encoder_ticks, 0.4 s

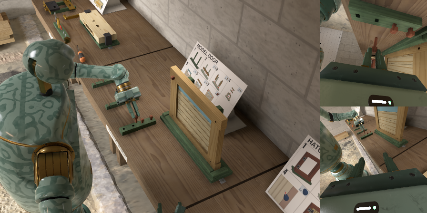R joints -1 66 3 105 -71 83 -104, 387 -295 244, 15 93 -34, 99 -16 -1, 54. L joints -7 60 0 104 126 -76 124, 379 324 107, 22 -72 -66, 96 26 4, 13. Torso joints 367. Base. Camera 187 -1024 1323, 17 74 -65, 98 -22 0
2035,2794,2079,3247,1244,2994,870,54,1967,2727,2045,3233,3479,1186,3464,13,367,0,0,2048

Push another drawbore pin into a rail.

2035,2795,2081,3248,1244,2994,871,54,2148,2683,1919,3406,3173,1193,3582,0,367,0,0,2048
